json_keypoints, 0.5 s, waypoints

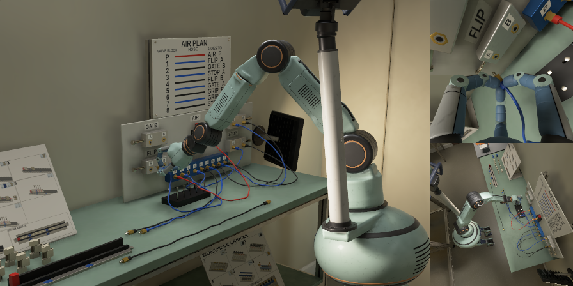R 636 166 130, 80 8 -59, -59 -8 -80, 8, tips 0 -11 131, 11 5 132, -12 5 132. Base. Camera -790 1548 659, 63 -74 -21, -76 -65 1
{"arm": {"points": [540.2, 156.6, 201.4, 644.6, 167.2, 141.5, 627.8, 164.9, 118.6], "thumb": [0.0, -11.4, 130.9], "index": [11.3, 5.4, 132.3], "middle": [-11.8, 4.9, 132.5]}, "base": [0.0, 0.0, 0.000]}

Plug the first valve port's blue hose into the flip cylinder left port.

{"arm": {"points": [563.4, 151.2, 171.3, 668.2, 154.7, 112.1, 656.9, 154.2, 95.6], "thumb": [0.0, -12.6, 132.1], "index": [-4.7, 2.4, 119.3], "middle": [4.2, 1.9, 120.5]}, "base": [0.2, 0.0, 0.000]}
